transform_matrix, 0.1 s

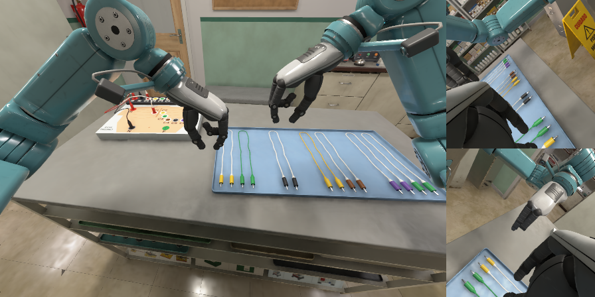R 492 -139 214, -2 0 -100, 0 100 0, 10, tips 15 29 124, 15 65 126, 7 43 74. L 447 30 173, 0 0 -100, 1 100 0, 7, tips 15 -31 124, 16 -63 126, 6 -43 74. Base. Head 0 43. Camera 202 -1 390, 73 0 -68, 0 -100 0
right matrix: -1.000 0.003 -0.016 0.492 0.003 1.000 -0.003 -0.139 0.016 -0.003 -1.000 0.214; gripper: 0.010; thumb: 0.015 0.029 0.124; index: 0.015 0.065 0.126; middle: 0.007 0.043 0.074
left matrix: -1.000 0.010 0.000 0.447 0.010 1.000 0.003 0.030 0.000 0.003 -1.000 0.173; gripper: 0.007; thumb: 0.015 -0.031 0.124; index: 0.016 -0.063 0.126; middle: 0.006 -0.043 0.074
base: 0.000 0.000 0.000
head: 0.000 0.751

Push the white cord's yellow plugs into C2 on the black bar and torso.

right matrix: -1.000 0.003 -0.017 0.492 0.003 1.000 -0.005 -0.138 0.017 -0.005 -1.000 0.214; thumb: 0.014 0.029 0.124
left matrix: -1.000 0.010 0.000 0.447 0.010 1.000 0.001 0.031 0.000 0.001 -1.000 0.173; index: 0.015 -0.062 0.126; middle: 0.006 -0.044 0.074
base: -0.009 -0.017 -0.013
head: 0.003 0.749
